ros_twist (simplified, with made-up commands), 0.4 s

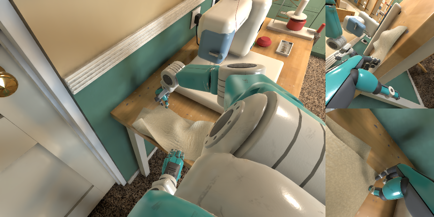R 300 -388 772, -30 8 -95, 92 -23 -31, 8, tips 10 17 82, 10 41 82, 4 29 49, -7 26 44, -14 26 39. L 140 -229 754, 10 -37 -92, -24 89 -39, 63, tips 10 8 81, 14 -68 82, 3 -70 83, -8 -70 80, -19 -69 68. Head -55 52. Camera 80 -64 1253, 35 -50 -79, -82 -57 0

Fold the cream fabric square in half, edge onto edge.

right_twist: {linear: {x: 0.040, y: 0.027, z: -0.002}, angular: {x: -0.02, y: -0.08, z: 0.14}}
right_gripper: {position: 0.010}
right_thumb: {thumb_x: 0.000, thumb_y: 0.000, thumb_z: 0.000}
right_index: {index_x: 0.000, index_y: 0.004, index_z: -0.001}
right_middle: {middle_x: 0.000, middle_y: 0.000, middle_z: 0.000}
right_ring: {ring_x: 0.000, ring_y: 0.000, ring_z: 0.000}
right_little: {little_x: 0.000, little_y: 0.000, little_z: 0.000}
left_twist: {linear: {x: 0.000, y: 0.000, z: 0.000}, angular: {x: 0.00, y: 0.00, z: 0.00}}
left_gripper: {position: 0.052}
left_thumb: {thumb_x: 0.000, thumb_y: 0.000, thumb_z: 0.000}
left_index: {index_x: 0.000, index_y: 0.000, index_z: 0.000}
left_middle: {middle_x: 0.000, middle_y: 0.000, middle_z: 0.000}
left_ring: {ring_x: 0.000, ring_y: 0.000, ring_z: 0.000}
left_little: {little_x: 0.000, little_y: 0.000, little_z: 0.000}
head: {pan: 0.00, tilt: 0.00}
